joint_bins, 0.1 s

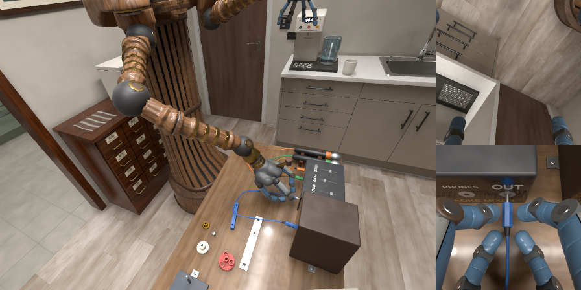R joints 46 82 -126 91 26 -30 -147, 839 -256 53, 65 16 -75, -34 -82 -47, 33, tips 0 -27 179, 27 0 179, 0 25 179, -25 0 179. L joints -16 108 74 113 -112 -97 -10, 469 567 528, 0 0 -100, 0 -100 0, 195, tips 0 110 179, 110 0 179, 0 -110 179, -110 0 179. Torso joints 422. Base. Camera 985 -787 754, -53 56 -63, 77 62 -10

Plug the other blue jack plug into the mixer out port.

128 128 128 128 128 128 128 41 128 128 128 128 128 128 128 126 128 130 128 128 128 128 128 128 128 128 128 255 128 128 128 128 128 128 128 128 128 128 128 128 128 128 128 128
